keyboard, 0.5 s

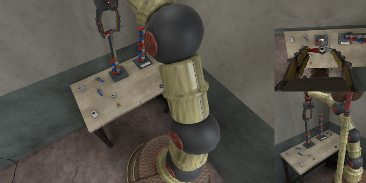R -137 413 619, -6 99 8, 85 1 52, 74. Base. Camera 1502, 0 85 52, 100 0 0

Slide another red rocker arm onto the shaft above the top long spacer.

> a1 f24 x9
